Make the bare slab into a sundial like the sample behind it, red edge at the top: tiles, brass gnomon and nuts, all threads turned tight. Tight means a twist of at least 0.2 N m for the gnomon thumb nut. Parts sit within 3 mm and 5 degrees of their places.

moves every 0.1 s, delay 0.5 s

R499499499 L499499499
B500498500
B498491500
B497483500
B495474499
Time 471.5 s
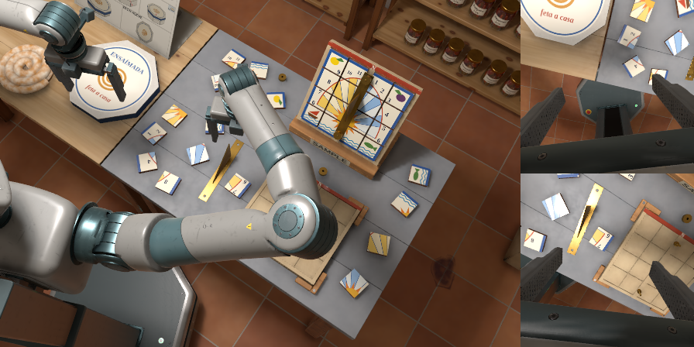C569 R491788380500600500598500481128e521707302 L397777408500600500598500481128e316722429

B494466498
B492458499
B491452499
B490447499
B490443498
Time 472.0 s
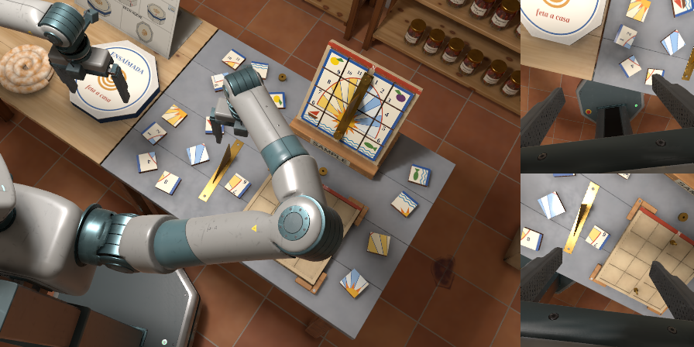C569 R495788379500600500598500481128e524707300 L401777407500600500598500481128e320722428

B489439498
B489436498
B488434498
B488434498
B488436498
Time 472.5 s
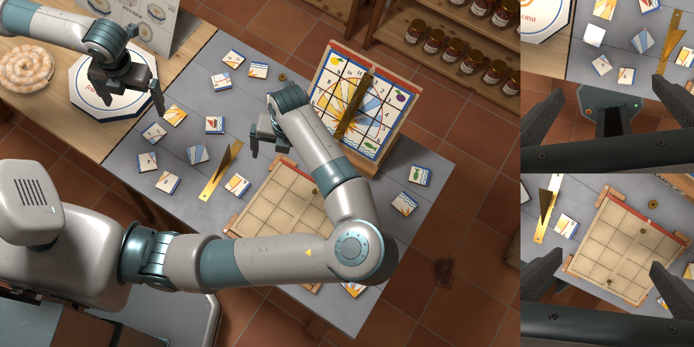C569 R520788368500600500598500481128e546707291 L426777397500600500598500481128e342722419

B489438498
B490441498
B491446499
B491452499
B492458499
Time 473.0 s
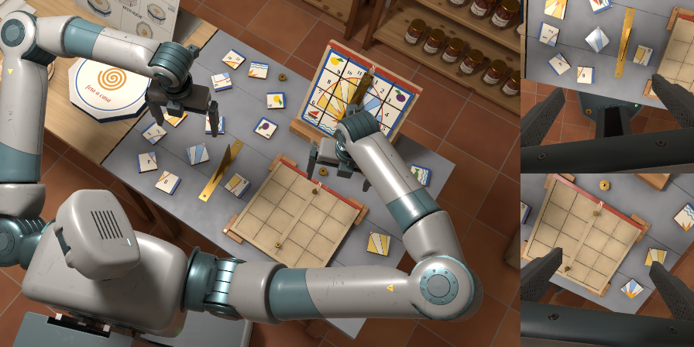C569 R554788354500600500598500480128e579707277 L461777384500600500598500480128e376722407

B493464499
B495472499
B497481499
B498490500
hold
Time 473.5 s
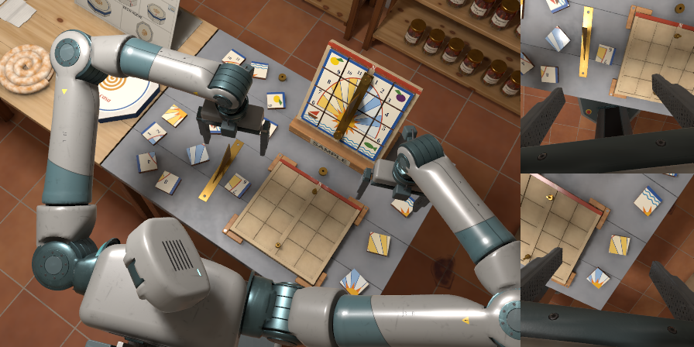C569 R582788343500600500598500479128e608706265 L489777373500600500598500480128e406722396

hold
hold
hold
hold
hold
